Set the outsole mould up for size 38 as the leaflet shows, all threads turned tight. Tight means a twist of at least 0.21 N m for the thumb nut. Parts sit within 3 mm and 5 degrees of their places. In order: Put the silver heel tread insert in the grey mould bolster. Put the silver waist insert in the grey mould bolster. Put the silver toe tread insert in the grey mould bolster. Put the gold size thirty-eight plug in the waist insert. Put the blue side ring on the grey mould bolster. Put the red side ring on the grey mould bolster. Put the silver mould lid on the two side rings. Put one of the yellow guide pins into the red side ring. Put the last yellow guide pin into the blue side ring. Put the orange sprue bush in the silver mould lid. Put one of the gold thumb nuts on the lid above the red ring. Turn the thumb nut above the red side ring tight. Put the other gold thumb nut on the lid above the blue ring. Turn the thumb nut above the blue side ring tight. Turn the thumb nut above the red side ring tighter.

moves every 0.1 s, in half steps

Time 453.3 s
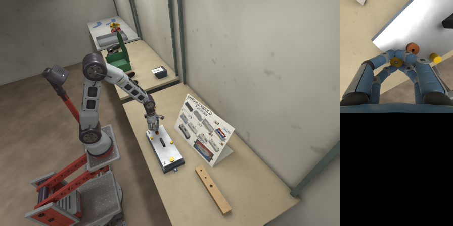C544 R446739464498600501471501404000t518489647i518504645m482511647r482496644e398598444

R500498500500524500500
hold
hold
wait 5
Rt500501499i500503501m500499499r500497501
R500496498500502500500t500499500i500500499m500499500r500499500
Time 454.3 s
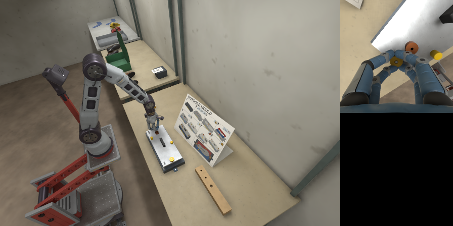C544 R446739464498600501468500405000t518489647i518504645m482511647r482496644e398598444

Ri500501500m500501500
R500498500500498500500r500499500
R500498500500472500500t500499500i500502500m500502500r500498500
R500498500500446500500t500498500i500503500m500502500
R500498500500432500500t500495500i500506500m500504500r500495500
